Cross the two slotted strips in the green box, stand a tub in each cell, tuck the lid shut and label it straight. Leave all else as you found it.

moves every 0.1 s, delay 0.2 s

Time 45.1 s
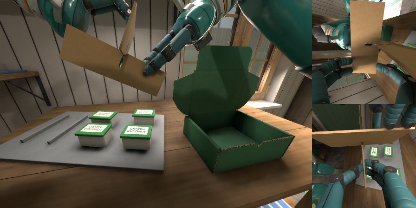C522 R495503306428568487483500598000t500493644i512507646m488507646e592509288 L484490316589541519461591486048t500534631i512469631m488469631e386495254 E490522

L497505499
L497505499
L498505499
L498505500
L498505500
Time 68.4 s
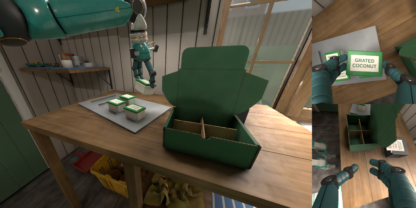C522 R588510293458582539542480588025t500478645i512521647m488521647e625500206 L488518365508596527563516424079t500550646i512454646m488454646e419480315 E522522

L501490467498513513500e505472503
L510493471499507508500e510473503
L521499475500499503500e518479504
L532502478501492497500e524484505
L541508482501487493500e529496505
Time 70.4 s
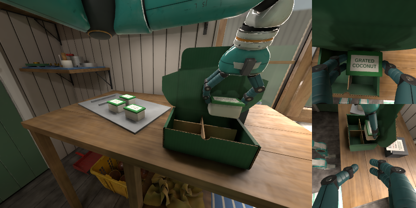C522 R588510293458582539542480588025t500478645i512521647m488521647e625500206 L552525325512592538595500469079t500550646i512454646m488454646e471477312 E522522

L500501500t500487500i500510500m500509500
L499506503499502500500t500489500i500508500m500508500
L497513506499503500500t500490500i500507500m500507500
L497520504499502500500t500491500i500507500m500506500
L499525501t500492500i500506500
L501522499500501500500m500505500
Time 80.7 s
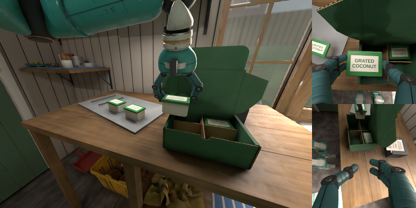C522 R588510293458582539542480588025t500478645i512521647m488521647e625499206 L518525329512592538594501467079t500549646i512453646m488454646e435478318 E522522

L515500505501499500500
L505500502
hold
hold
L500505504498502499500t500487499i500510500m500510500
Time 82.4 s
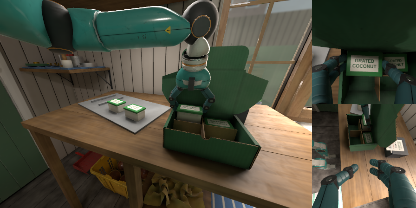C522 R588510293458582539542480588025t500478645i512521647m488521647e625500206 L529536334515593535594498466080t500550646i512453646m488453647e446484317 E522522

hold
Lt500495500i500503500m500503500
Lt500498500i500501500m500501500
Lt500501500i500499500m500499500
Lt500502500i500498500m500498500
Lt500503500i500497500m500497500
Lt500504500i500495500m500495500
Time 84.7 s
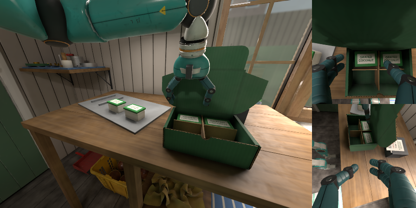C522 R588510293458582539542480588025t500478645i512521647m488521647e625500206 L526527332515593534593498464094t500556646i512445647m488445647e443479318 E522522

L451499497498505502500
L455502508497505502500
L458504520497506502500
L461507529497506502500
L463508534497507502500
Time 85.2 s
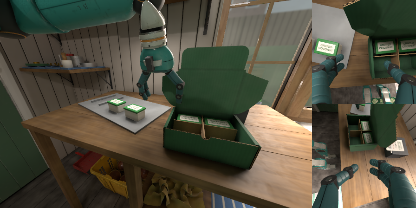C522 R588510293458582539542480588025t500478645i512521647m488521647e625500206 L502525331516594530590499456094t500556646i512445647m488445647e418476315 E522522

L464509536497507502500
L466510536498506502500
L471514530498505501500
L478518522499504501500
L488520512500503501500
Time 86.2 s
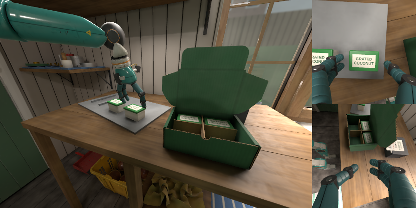C522 R588510293458582539542480588025t500478645i512521647m488521647e625500206 L476538354516596521581500442094t500556646i512445647m488445647e400476307 E522522

L501506499499500500500e502499501
L502512499499499501500t500494500i500504500m500504500
L501514500i500505500m500505500
L500514500i500505500m500505500
Li500505500m500505500
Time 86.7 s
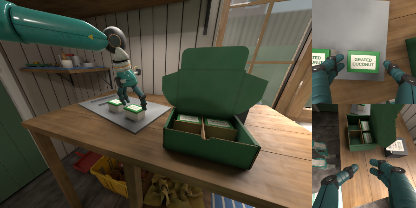C522 R588510293458582539542480588025t500478645i512521647m488521647e625500205 L476542354515597521582500443090t500554646i512447647m488446647e401477308 E522522

L500502500i500505500m500505500
Lt500499500i500505500m500505500
Lt500502500i500501500m500501500
Lt500496500i500503500m500503500
Lt500490500i500507500m500507500
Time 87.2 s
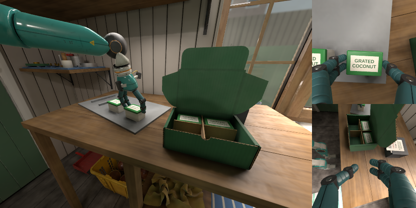C522 R588510293458582539542480588025t500478645i512521647m488521647e625500205 L476544354514597521582500443082t500551646i512452646m488452646e402478308 E522522

Lt500485500i500510500m500510500
Lt500487500
Lt500485499i500512499m500512499
Li500512500
L500499500m500512500
L500491500
L500481500
L500469501
L500461500
L504463495
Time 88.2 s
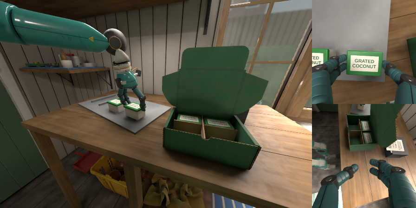C522 R588510293458582539542480588025t500478645i512521647m488521647e625500205 L476541354515597521582500443079t500549646i512453647m488453647e401477308 E522522

L510470488500499500500
L519482477500496500500
L528491468500495500500
L533497462500495500500
L534498462500495500500
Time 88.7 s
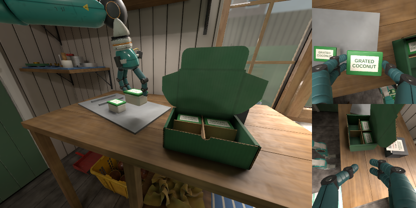C522 R588510293458582539542480588025t500478645i512521647m488521647e625500205 L480524349514597522583500445079t500549646i512453647m488453647e403470309 E522522

L535499463500495500500
L537499467500495500500
L540500470499495500500
L543500474499495500500e547504510
L545501477500495500500e550502508
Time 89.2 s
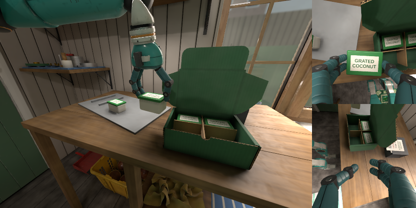C522 R588510293458582539542480588025t500478645i512521647m488521647e625500205 L497524331512597523588500452079t500549646i512453647m488453647e418474315 E522522

L547501479501496499500
L547501480500496499500
L547500481500495500500
L547501481500495500500
L546501481501496500500
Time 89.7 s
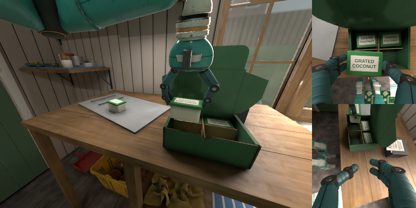C522 R588510293458582539542480588025t500478645i512521647m488521647e625499206 L523524317510597523592500461079t500549646i512453647m488453647e444475318 E522522

L537500484501497499500
L527500488500498499500
L514500494
hold
hold
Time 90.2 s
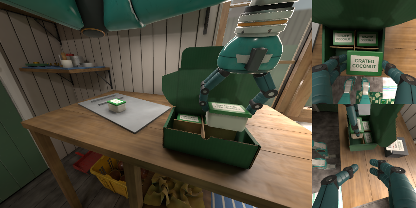C522 R588510293458582539542480588025t500478645i512521647m488521647e625499206 L545524308508597524595500468079t500549646i512453647m488453647e468476314 E522522

hold
hold
L499507502t500487499i500511499m500511499
L498514504498501500500t500489500i500509500m500509500
L498521503t500490500i500508500m500508500
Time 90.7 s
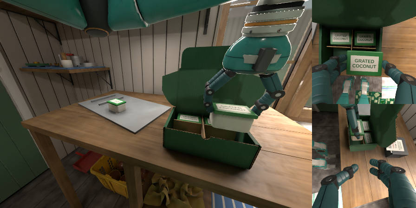C522 R588510293458582539542480588025t500478645i512521647m488521647e625499206 L546524308509597524595500468079t500549646i512453647m488453647e469476313 E522522

L499524501t500491500i500507500m500507500
L500522499t500492500i500506500m500506500
L500515500
L500507500t500493500m500505500
Li500505500
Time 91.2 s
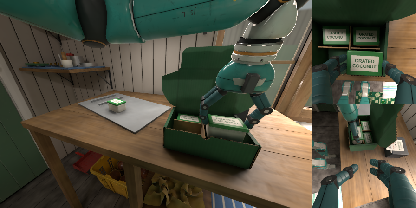C522 R588510293458582539542480588025t500478645i512521647m488521647e625499206 L545534309509597522594499467080t500550646i512453647m488453647e467481313 E522522

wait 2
Lt500497500i500503500m500503500
L500500500t500501500i500501500m500501500
Lt500501500i500498500m500498500
Lt500502500i500497500m500497500
Lt500503500i500495500m500496500
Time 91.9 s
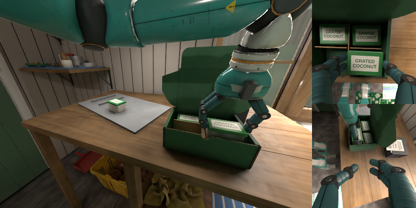C522 R588510293458582539542480588025t500478645i512521647m488521647e625499206 L545537309509597522594499467081t500552645i512453647m488453647e467482313 E522522

Li500495500m500495500
hold
hold
Lt500499500
hold
hold
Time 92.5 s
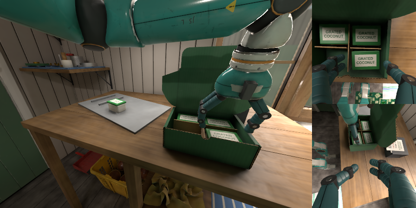C522 R588510293458582539542480588025t500478645i512521647m488521647e625499206 L545537309509597522594499467089t500554645i512447647m488447647e467482313 E522522

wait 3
L500496500
L500489500
L498482501t500503500i500497500m500497500
L494476503
L482478508500501500500
L466486515500503500500
L454493521500503500500
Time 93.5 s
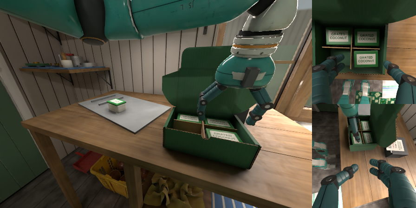C522 R588510293458582539542480588025t500478645i512521647m488521647e625499206 L544530310509597523594499467093t500556645i512446647m488446647e466479314 E522522

L449496523500503501500
L449497522500503501500
L450497522499503500500
L450497523499503500500
L451498526500503501500
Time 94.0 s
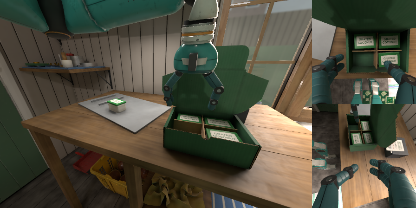C522 R588510293458582539542480588025t500478645i512521647m488521647e625499206 L521525320510597523592499462095t500556645i512445647m488445647e441475318 E522522

L453501529500504501500
L456504532500504500500
L458505535500504500500
L458505536500504500500
L458506536500504500500
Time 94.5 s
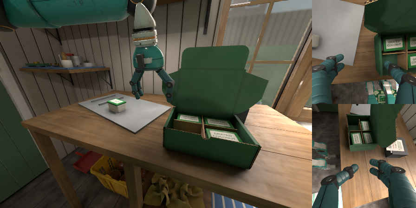C522 R588510293458582539542480588025t500478645i512521647m488521647e625499206 L495525334512597522590499456095t500556645i512445647m488445647e414472314 E522522

L459506536500504500500
L459506536501504500500
L458506536501504500500
L458506536500504500500
L458505535500504500500
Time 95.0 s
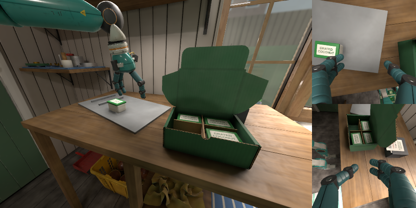C522 R588510293458582539542480588025t500478645i512521647m488521647e625499206 L473528354513597521586499449095t500556645i512445647m488445647e399470307 E522522

L462509532501504500500
L469514527501503500500
L479519518
L491520508
L498515502
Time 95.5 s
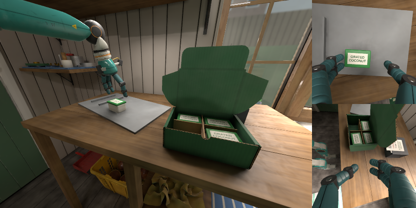C522 R588510293458582539542480588025t500478645i512521647m488521647e625499206 L453532370515597521583499444095t500556645i512445647m488445647e394471303 E522522

L500507500
hold
hold
hold
L501506498500501500500
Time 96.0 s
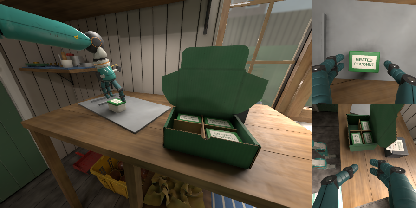C522 R588510293458582539542480588025t500478645i512521647m488521647e625499206 L449539373515597521582499443095t500556645i512445647m488445647e394474303 E522522

L501512498t500494500i500503500m500503500
L501513498t500493500i500504500m500504500
L500509500i500504500m500504500
L500505500t500498500i500504500m500504500
Li500504500m500504500
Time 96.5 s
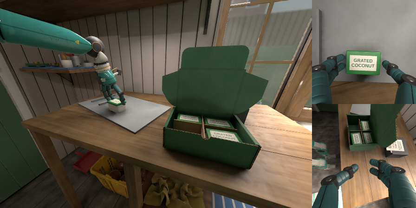C522 R588510293458582539542480588025t500478645i512521647m488521647e625499206 L450543373515597521582500442087t500551645i512447647m488447647e394475303 E522522

Lt500499500i500505500m500504500
Lt500498500i500505500m500505500
Lt500502500i500499500m500500499
Lt500496500i500503500m500503500
Lt500490500i500507500m500506500
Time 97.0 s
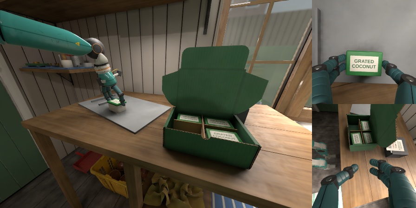C522 R588510293458582539542480588025t500478645i512521647m488521647e625499206 L450544373515597521582500442082t500551645i512451647m488452647e394476303 E522522

Lt500486500i500511500m500511500
hold
Lt500486500i500512500m500512500
L500498500t500486499
L500490500501500501500
L500480500
L500467500
L502459499
L508462493500499500500
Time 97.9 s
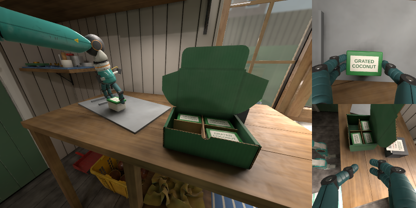C522 R588510293458582539542480588025t500478645i512521647m488521647e625499206 L449540373514597522582501442079t500549646i512453647m488453647e393474303 E522522

L516472485500497500500
L527484475500496500500
L536494468500495500500e506495504
L540499464500495500500
L540499463500495500500
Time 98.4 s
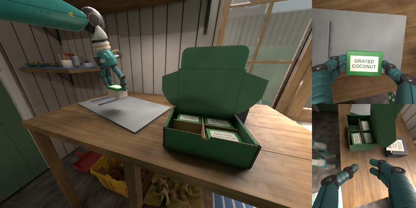C522 R588510293458582539542480588025t500478645i512521647m488521647e625499206 L454524368514596522583501445079t500549646i512453647m488453647e393467303 E522522

L541500462499495500500
L541499463499494500500
L541499463500494500500
L540500463500495500500
L541500463500495500500
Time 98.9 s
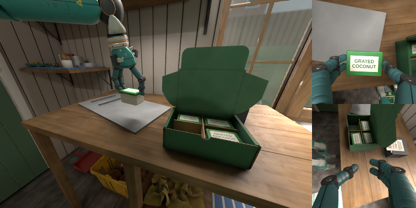C522 R588510293458582539542480588025t500478645i512521647m488521647e625500206 L476524349512597523588501453079t500549646i512453647m488453647e401469308 E522522

L541500464500495500500
L543500467500495500500
L545501470499495500500e549505511
L547502473500496499500
L547503476500497499500
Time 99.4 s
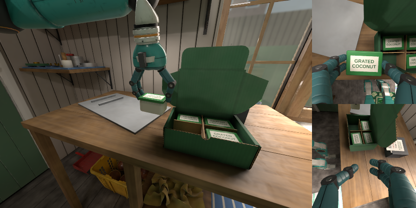C522 R588510293458582539542480588025t500478645i512521647m488521647e625499206 L500524328509597525593501463079t500549646i512453647m488453647e421474316 E522522

L539503480500498500500
L528501486500498500500
L514500493
L504500498
L500500500
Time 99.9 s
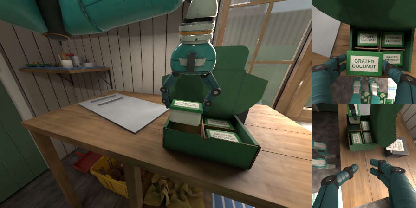C522 R588510293458582539542480588025t500478645i512521647m488521647e625500206 L522525316507597525595501468079t500549646i512453647m488453647e445476318 E522522

hold
L500501500
L498504502498502500500t500489500i500509500m500508500
L497510505496504499500t500490500i500508500m500507500
L497517504496503499500t500491500i500507500
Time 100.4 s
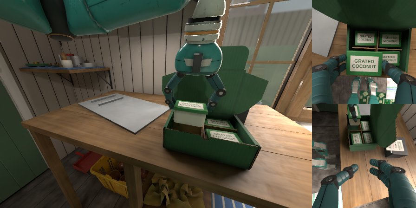C522 R588510293458582539542480588025t500478645i512521647m488521647e625500205 L523526316508597525595500469079t500549646i512453647m488453647e446477318 E522522

L499522501t500492500i500506500m500506500
L500519500
L500513500t500493500m500505500
L500506500i500505500
hold
